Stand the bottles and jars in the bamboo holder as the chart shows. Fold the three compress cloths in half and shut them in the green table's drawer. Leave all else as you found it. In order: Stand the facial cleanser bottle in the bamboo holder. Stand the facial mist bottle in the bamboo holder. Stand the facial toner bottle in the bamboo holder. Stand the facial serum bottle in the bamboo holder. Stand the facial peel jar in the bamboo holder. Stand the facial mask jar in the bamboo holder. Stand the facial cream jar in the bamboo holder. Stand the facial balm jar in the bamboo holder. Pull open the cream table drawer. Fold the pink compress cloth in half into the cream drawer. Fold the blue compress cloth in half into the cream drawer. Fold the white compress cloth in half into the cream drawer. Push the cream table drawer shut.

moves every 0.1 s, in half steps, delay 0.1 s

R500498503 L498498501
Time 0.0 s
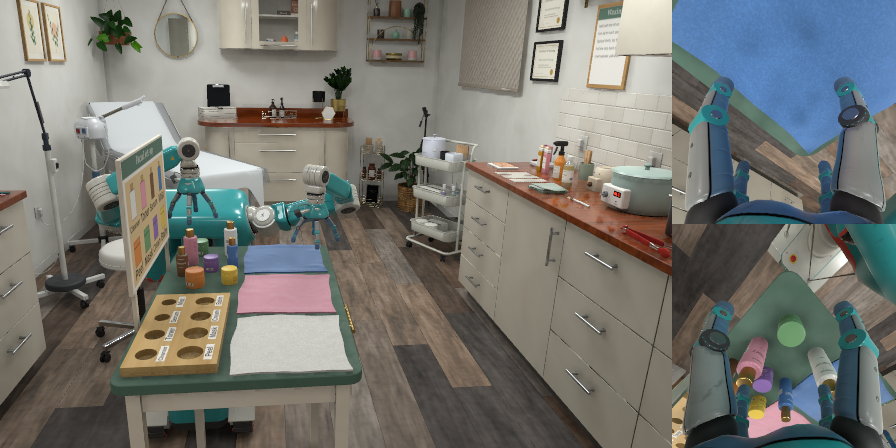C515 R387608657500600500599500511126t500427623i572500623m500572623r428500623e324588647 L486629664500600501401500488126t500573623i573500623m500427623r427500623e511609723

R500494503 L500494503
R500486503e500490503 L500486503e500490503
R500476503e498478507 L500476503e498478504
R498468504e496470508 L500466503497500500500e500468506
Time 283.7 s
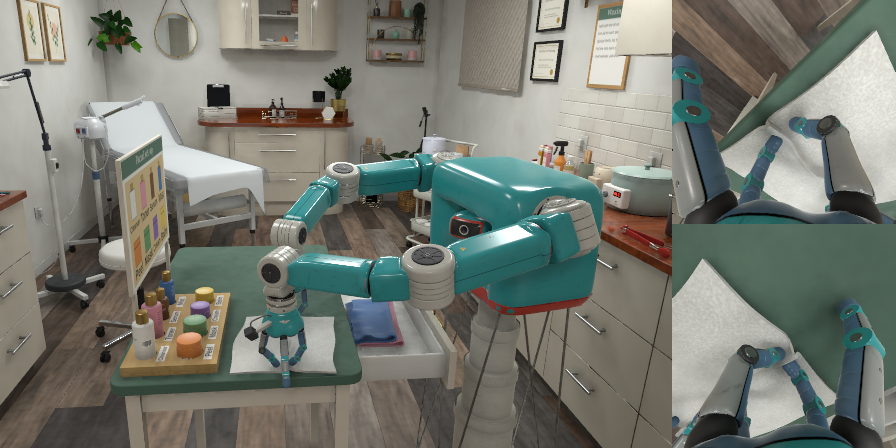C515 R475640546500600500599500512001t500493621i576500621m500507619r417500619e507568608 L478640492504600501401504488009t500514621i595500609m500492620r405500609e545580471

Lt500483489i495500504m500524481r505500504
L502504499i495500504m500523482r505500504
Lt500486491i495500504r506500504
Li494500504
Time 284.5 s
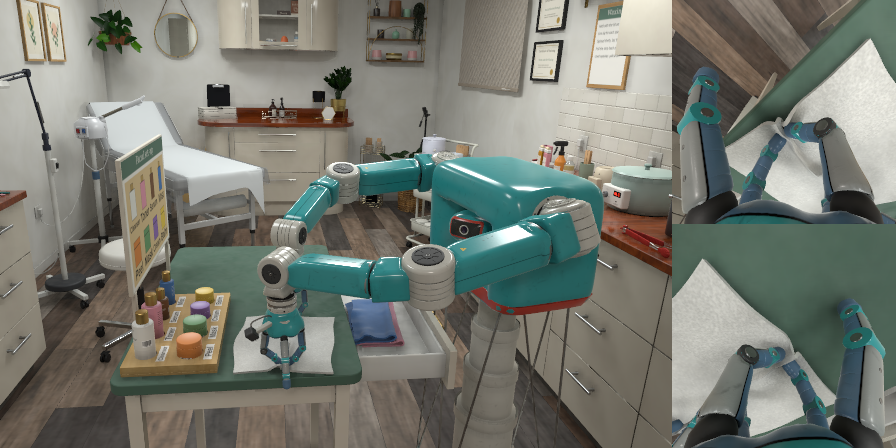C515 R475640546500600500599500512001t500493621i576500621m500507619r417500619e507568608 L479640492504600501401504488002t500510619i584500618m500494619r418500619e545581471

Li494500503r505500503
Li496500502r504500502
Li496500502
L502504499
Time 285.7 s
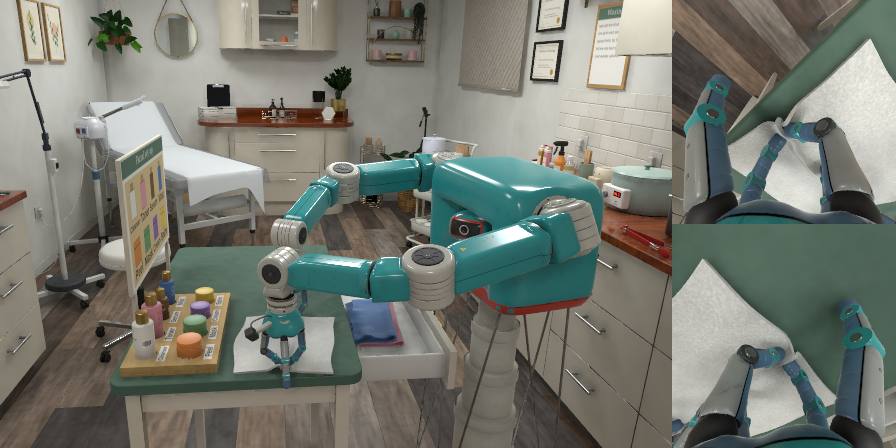C515 R475640546500600500599500512001t500493621i576500621m500507619r417500619e507568608 L478640492504600501401504488002t500510619i576500621m500494619r424500622e545581471

hold
R501500502 L502502499t500485490m500524481
R501496502 L502498499
R500490500 L503490500498500501500
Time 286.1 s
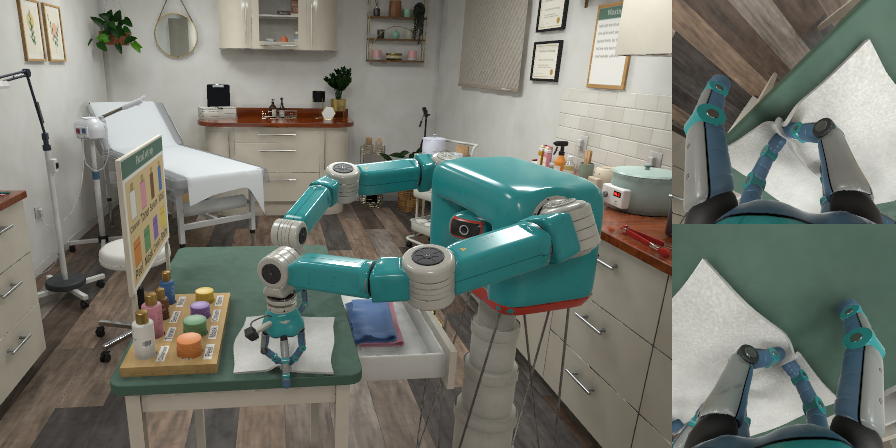C515 R475639546500600500599500512001t500493621i576500621m500507619r417500619e507568608 L478640492504600501401504488002t500509619i576500621m500494619r424500622e545581471

R500482500 L503484500
R500474500 L503476500t500485490
R501470502 L503470500
R500466503 L506464500
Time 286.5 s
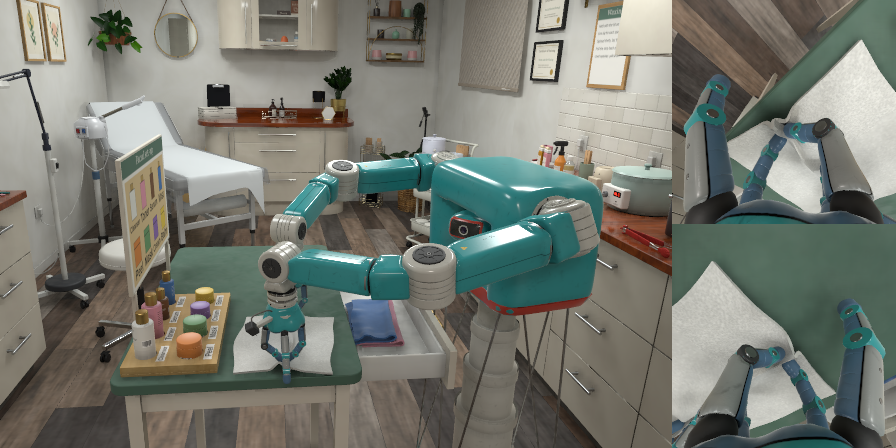C515 R475635546500600500599500512001t500492621i575500621m500506619r417500619e506566609 L479636492504600500401504488001t500509619i576500621m500495619r424500622e546578469

R498462501 L506460500500500503500
R500458500 L506458500
R503456500 L506456500
R503452500 L504452499
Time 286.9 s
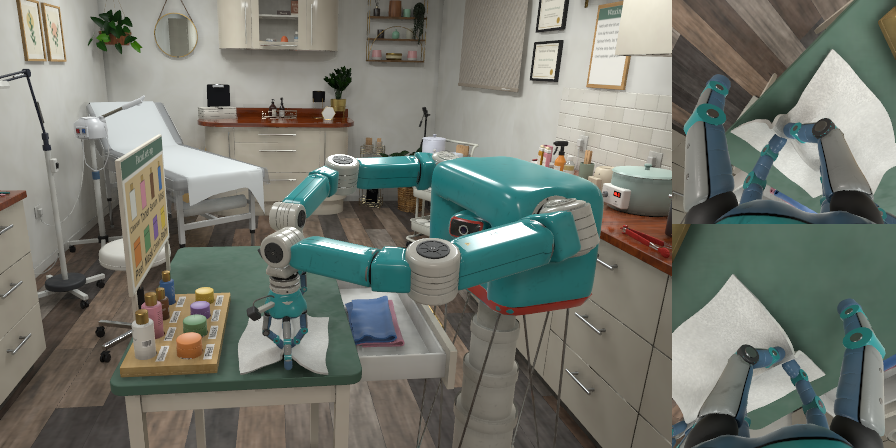C515 R474628546500600500599500512001t500492621i575500621m500506619r417500619e506562609 L479629492502600500401502488001t500509619i576500621m500495619r424500622e546576467

R500452500 L506452500500502503500
R500450500 L506452500
R500452500e503470497 L506450500e502488496
R501456502503500500500 L504454502e502484499
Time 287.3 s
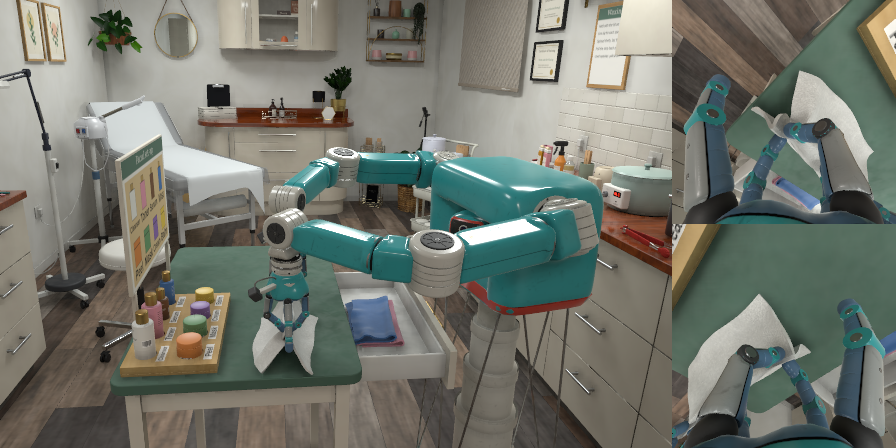C515 R474618546500600500599500512001t500492621i575500621m500506619r417500619e506558610 L480619492501600500401501488001t500509619i576500621m500495619r424500622e547571464

R501460502 L507460502500500500500e502480496
R500466500 L506466500e503482495
R500474500 L503474500500500503500e503490495
R501482502 L503482500e502494496
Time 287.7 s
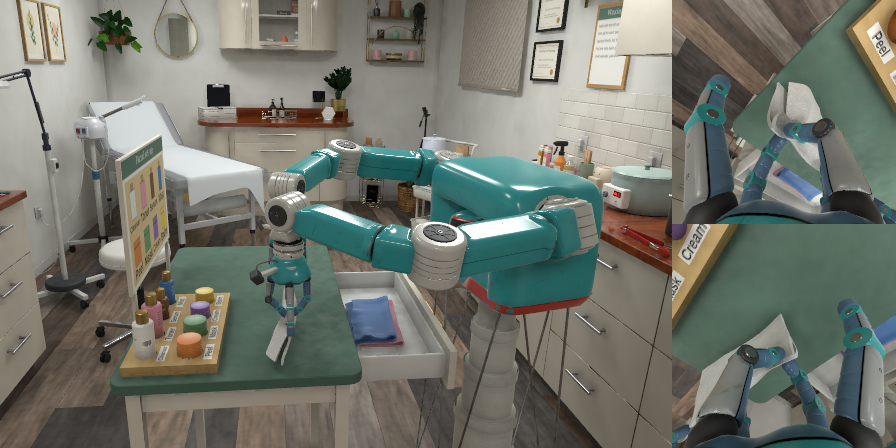C515 R474610546500600501599500512001t500492621i575500621m500506619r417500619e507552609 L481611492500600500401500488000t500509619i576500621m500495619r424500622e547567464

R501486502 L503486500e499490498
R501492502 Le500498500
hold
R503496500
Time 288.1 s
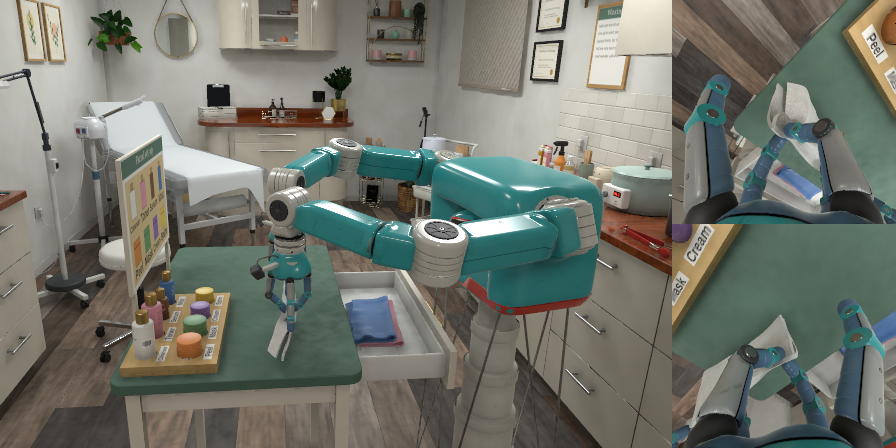C515 R474609546500600501599500512001t500492621i575500621m500506619r417500619e507551609 L481609492500600500401500488000t500509619i576500621m500495619r424500622e547566463

hold
L501496502
hold
hold
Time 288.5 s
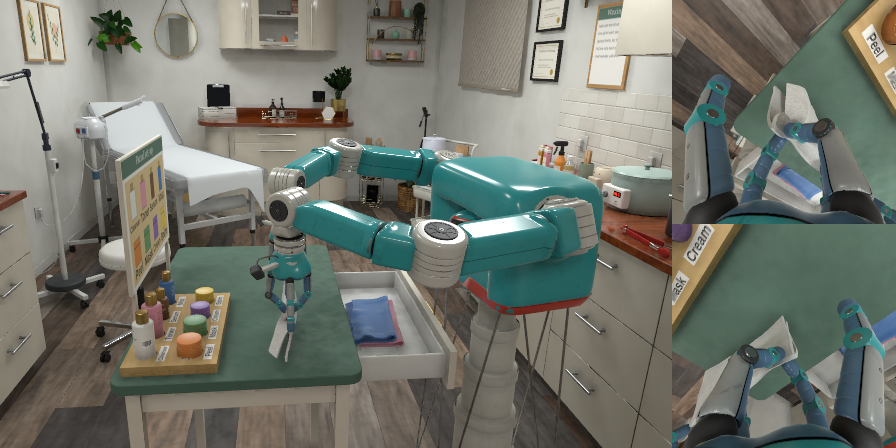C515 R474609546500600501599500512001t500492621i575500621m500506619r417500619e507551609 L481609492500600500401500488000t500509619i576500621m500495619r424500622e547566463

hold
hold
hold
L503496500
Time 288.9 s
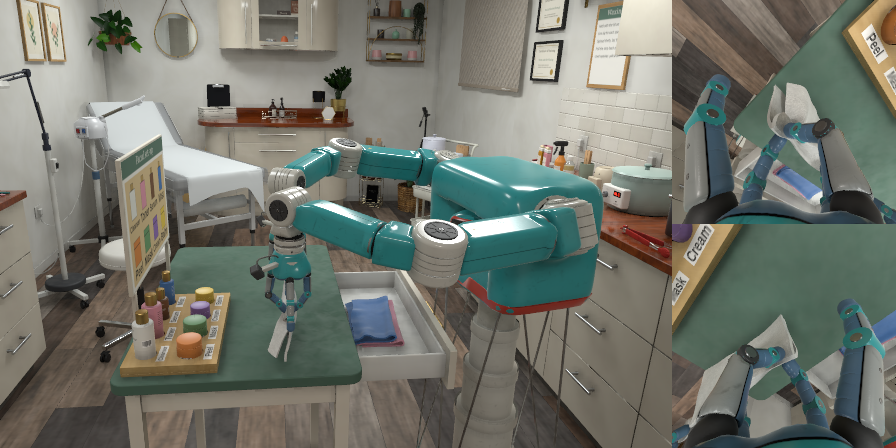C515 R474609546500600501599500512001t500492621i575500621m500506619r417500619e507551609 L481609492500600500401500488000t500509619i576500621m500495619r424500622e547566463

hold
hold
L503496500
hold
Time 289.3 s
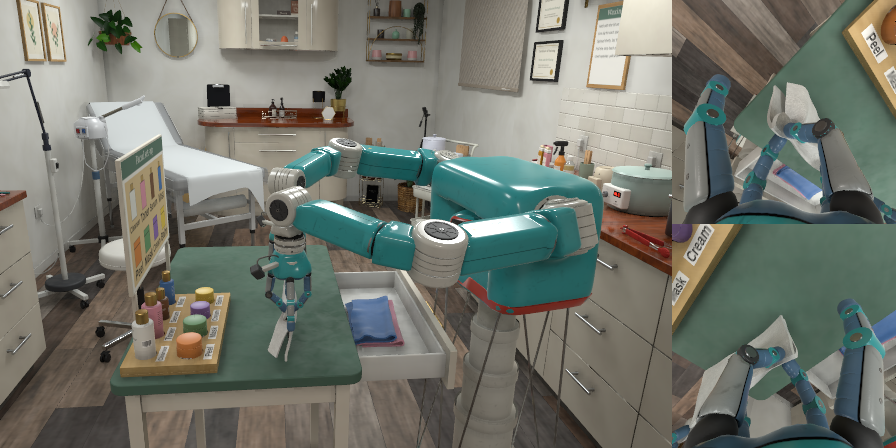C515 R474609546500600501599500512001t500492621i575500621m500506619r417500619e507551609 L481609492500600500401500488000t500509619i576500621m500495619r424500622e547566463

hold
hold
hold
B495500496
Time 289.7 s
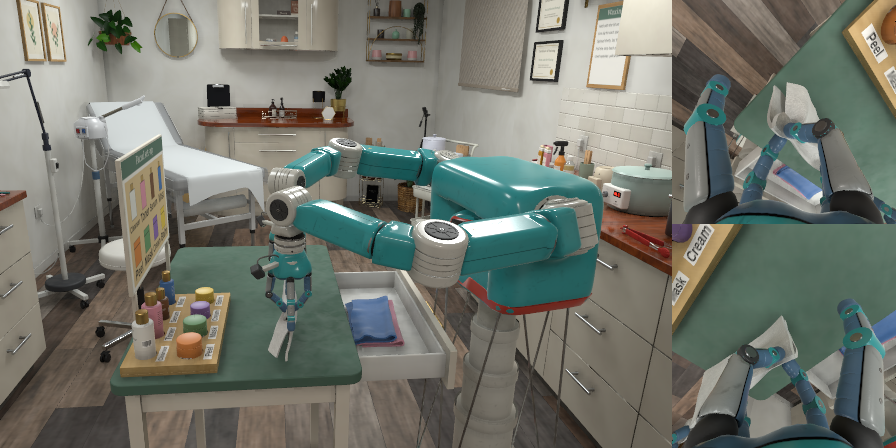C515 R474609546500600501599500512001t500492621i575500621m500506619r417500619e507551609 L481609492500600500401500488000t500509619i576500621m500495619r424500622e547566463

B483500485
B469501471
R509492505 L509492505 B457501460
R505494503498500501500 B448500452
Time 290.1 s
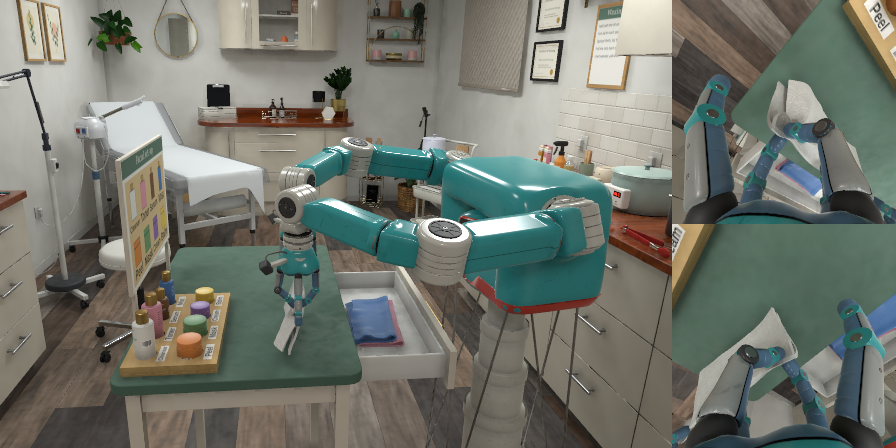C515 R482609554500600501600500507001t500492621i575500621m500506619r417500619e516551615 L486609501500600500400500494000t500509619i576500621m500495619r424500622e550566467

R501498502 L501498502 B443499443
B442499437
B445498436
B453497439
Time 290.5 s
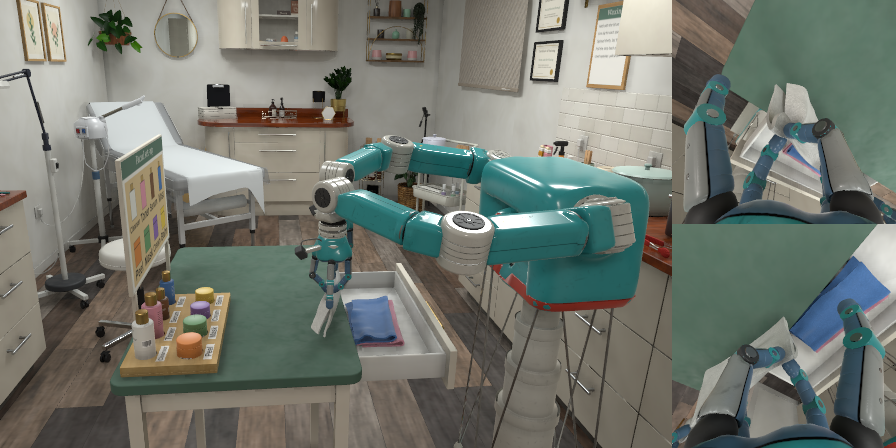C515 R505609573500600500600500496001t500492621i575500621m500506619r417500619e545551629 L504609519500600500400500505000t500509619i576500621m500495619r424500622e562566478

B465496444
B479495454
hold
hold
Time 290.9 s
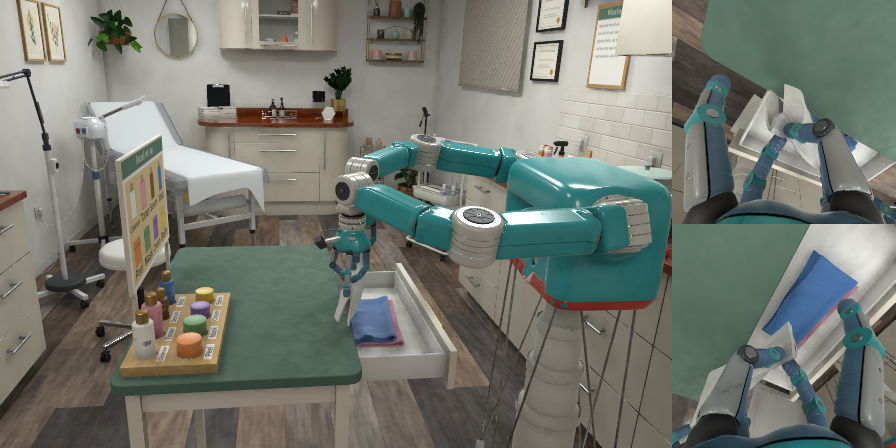C515 R519609586500600500599500486001t500492621i575500621m500506619r417500619e566551638 L512609532500600500401500514000t500509619i576500621m500495619r424500622e568566486

R499498498 L497498497
R503496495 L503496495
hold
hold
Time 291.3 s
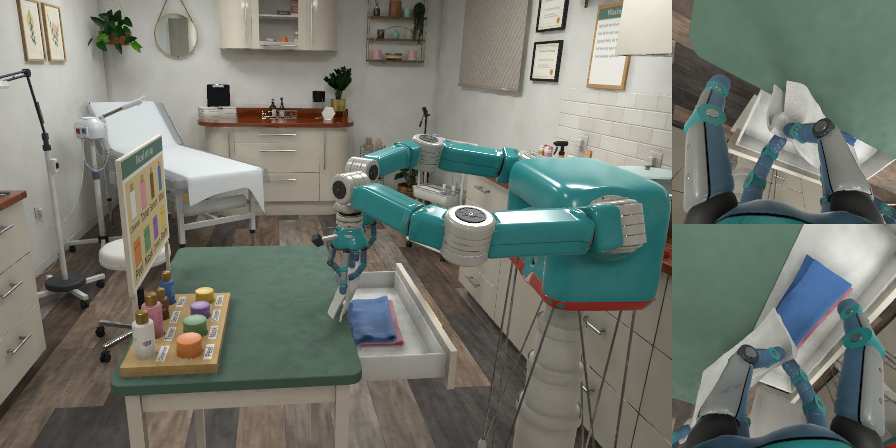C515 R519609588500600500599500484000t500492621i575500621m500506619r417500619e568551640 L511609535500600500401500517000t500509619i576500622m500495619r424500622e566566489

hold
hold
hold
B500500500
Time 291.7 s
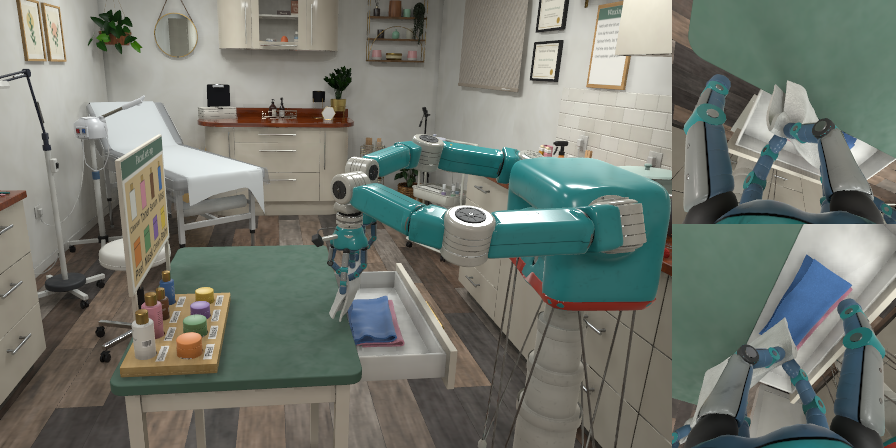C515 R519609588500600500599500484000t500492621i575500621m500506619r417500619e569551640 L511609535500600500401500517000t500509619i576500622m500495619r424500622e566566489

hold
hold
hold
hold
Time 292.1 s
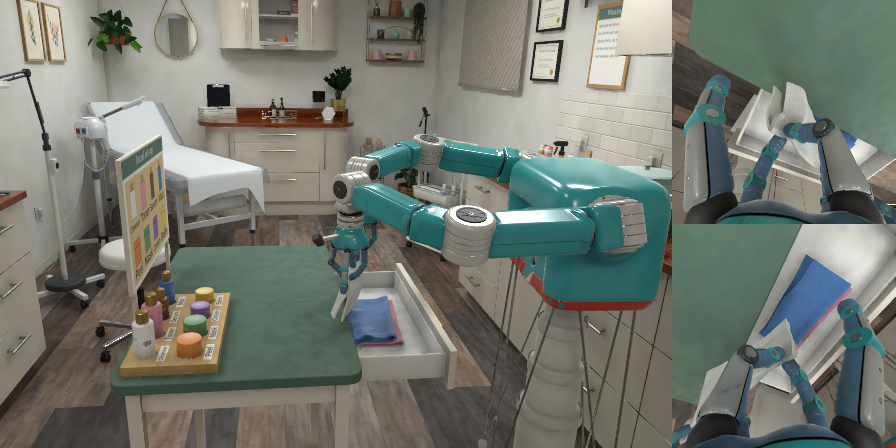C515 R519609588500600500599500484000t500492621i575500621m500506619r417500619e569551640 L511609535500600500401500517000t500509619i576500622m500495619r424500622e566566489

hold
hold
hold
hold
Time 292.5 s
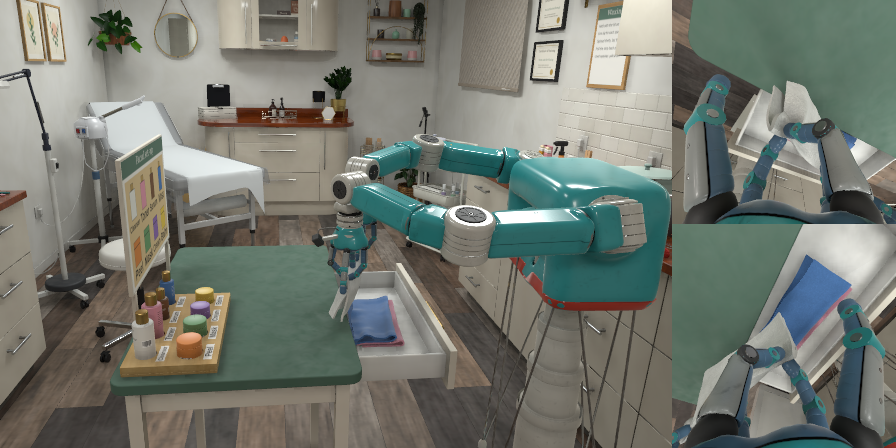C515 R519609588500600500599500484000t500492621i575500621m500506619r417500619e569551640 L511609535500600500401500517000t500509619i576500622m500495619r424500622e566566489

hold
hold
hold
hold
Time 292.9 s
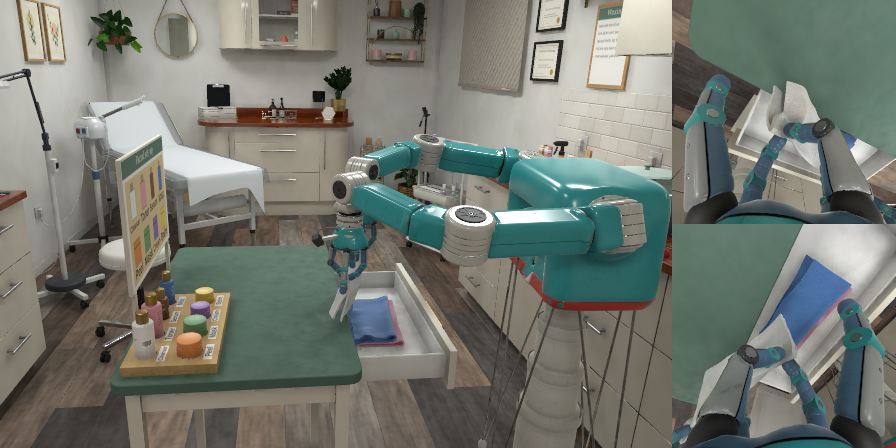C515 R519609588500600500599500484000t500492621i575500621m500506619r417500619e569551640 L511609535500600500401500517000t500509619i576500622m500495619r424500622e566566489

hold
hold
hold
hold
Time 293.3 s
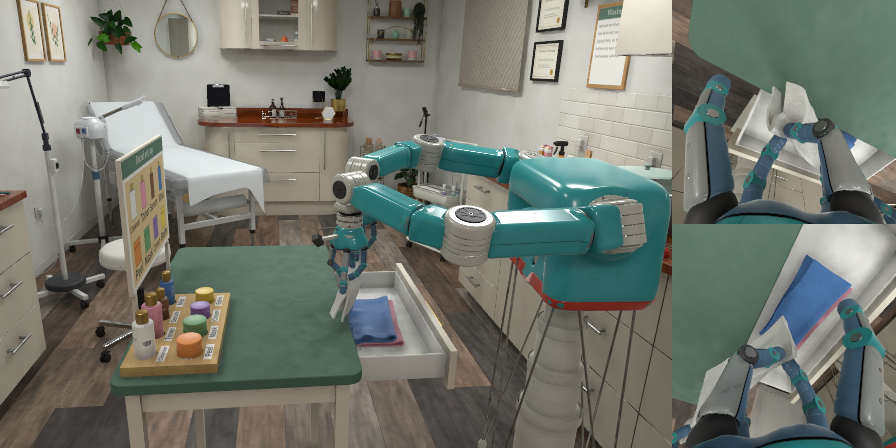C515 R519609588500600500599500484000t500492621i575500621m500506619r417500619e569551640 L511609535500600500401500517000t500509619i576500622m500495619r424500622e566566489

hold
hold
hold
hold
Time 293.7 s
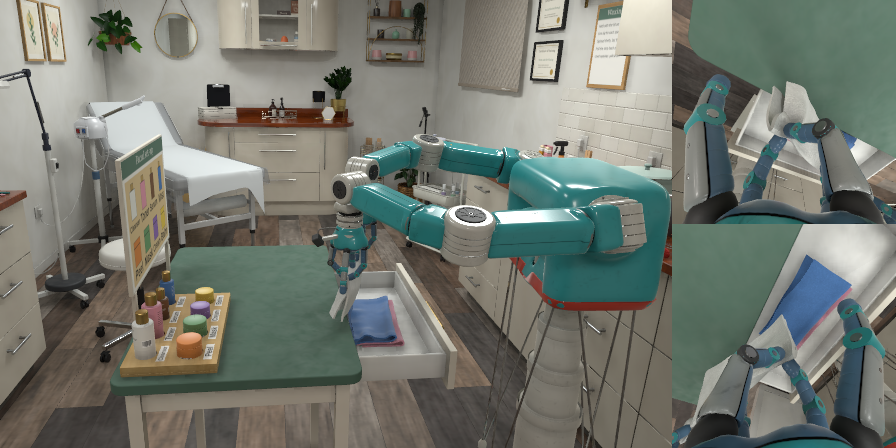C515 R519609588500600500599500484000t500492621i575500621m500506619r417500619e569551640 L511609535500600500401500517000t500509619i576500622m500495619r424500622e566566489

hold
hold
hold
R501496502
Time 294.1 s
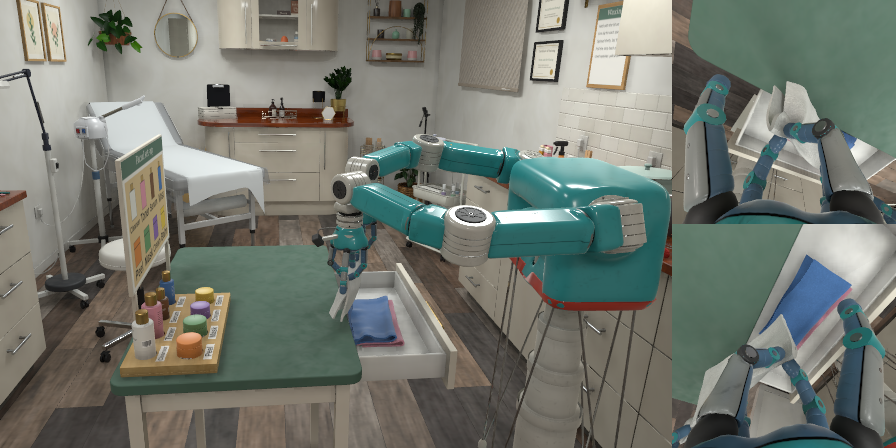C515 R519609588500600500599500484000t500492621i575500621m500506619r417500619e569551640 L511609535500600500401500517000t500509619i576500622m500495619r424500622e566566489

R499496508500498500500 L504496507500496500500
R495496519500494503500 L507496518498494501500
R495498528500492503500 L508498528500492503500
R493498532500492503500 L507498530500492503500
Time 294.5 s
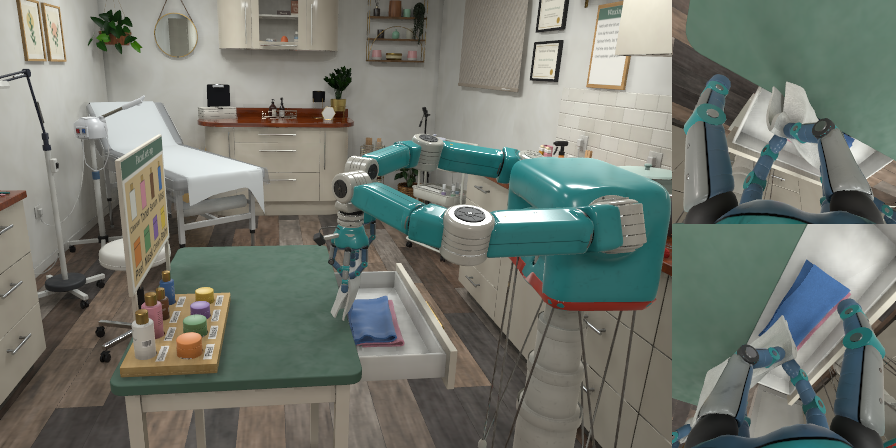C515 R518609592499600500599501487000t500492621i575500621m500506619r417500619e569551643 L512609539499600500401499513000t500509619i576500622m500495619r424500622e566566491

R490498537501490504500 L510498536501490504500
R488500544501488504500 L512500545501488504500
R485504554501486504500 L514504554501486504500
R485506560500484506500 L512506558501484504500
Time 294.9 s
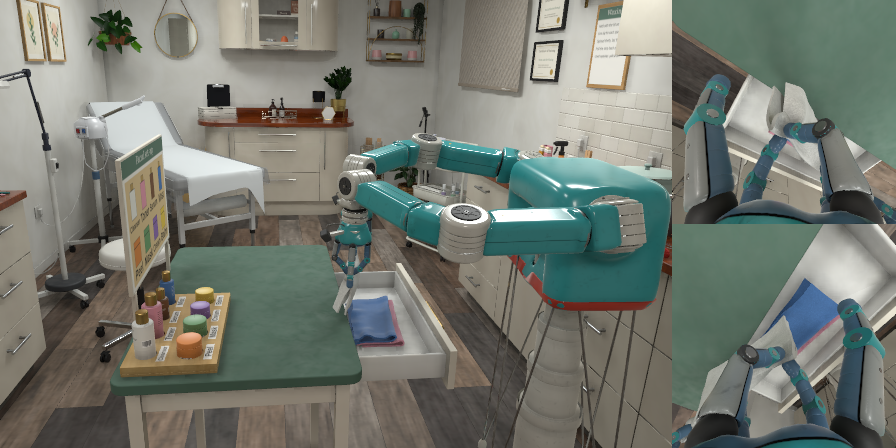C515 R515609600497600500600503495001t500492621i575500621m500506619r417500619e569551649 L513610546496600500400496506000t500509619i576500622m500495619r424500622e565567494

R485508557500486506500 L511508556501486504500
R487510550500488506500e508500538 L511510551500488506500
R489516540500490506500 L510516544500490506500
R493522535500492506500 L508522538500492506500
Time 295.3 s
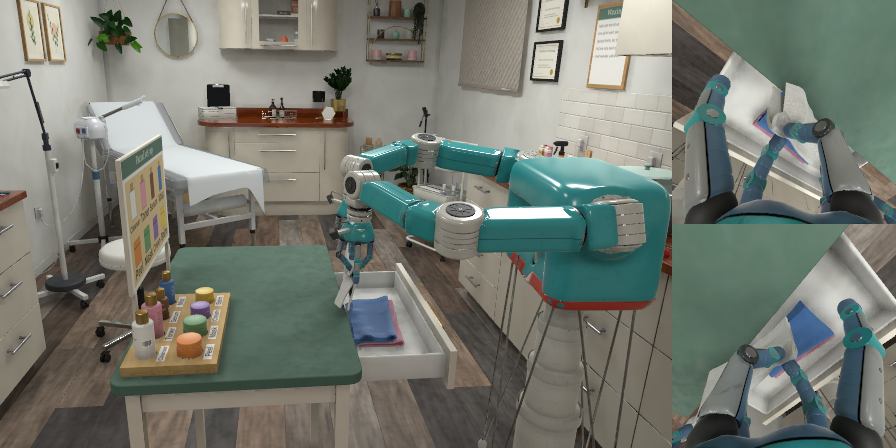C515 R512612611492600500600508505001t500492621i575500621m500506619r417500619e570552658 L515612558493600500400493496000t500509619i576500622m500495619r424500622e565568501

R495530528500494503500 L504530530500494506500
R497532518500496503500 L504532520501496504500
R501532510501498504500 L504534507
R503532503 L504534502500498503500
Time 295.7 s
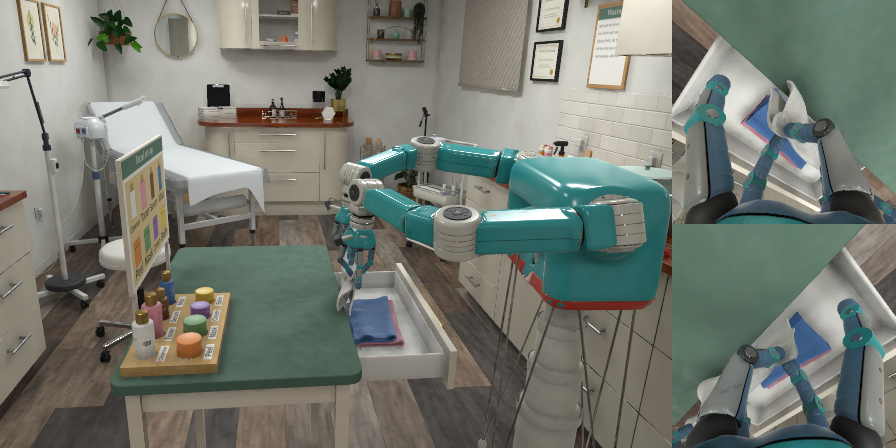C515 R511620617489599499599511509001t500492621i575500621m500506619r417500619e571556663 L516620563489599500401489492000t500509619i576500622m500495619r424500622e565572506

R504532502500500503500 L504532502
R504532499 L503530500
R504528499 L503530500
R504526499498500501500 L503526500
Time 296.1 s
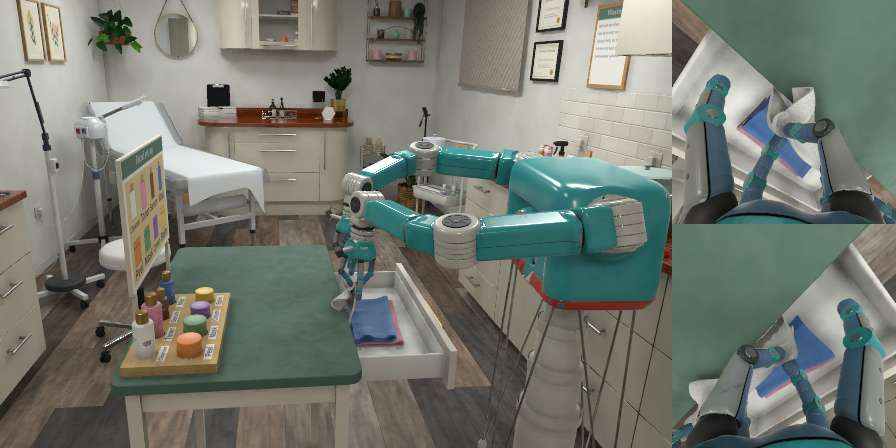C515 R511627617488599499599512509001t500492621i575500621m500506619r417500619e571560663 L516628564488599499401488491000t500509619i576500622m500495619r424500622e566576506

R506522500 L506522500
R506518500 L506518500
R506516500 L507516499
R508514501 L510514499500500503500
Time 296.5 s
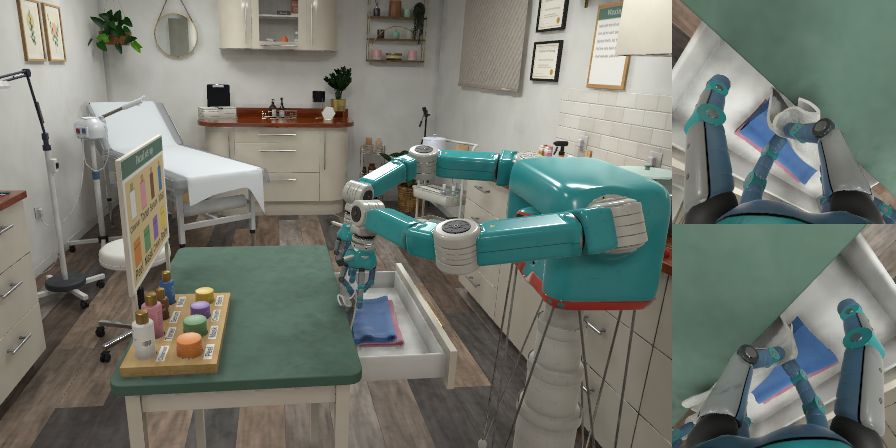C515 R512632617488599499599512509001t500492621i575500621m500506619r417500619e571562664 L517632564488599499401488491000t500509619i576500622m500495619r424500622e566578506

R518514503e503498510 L517514501
R527514504500500503500 L527514504
R535514505 L534514503500500503500
R539516503500500503500 L538516505
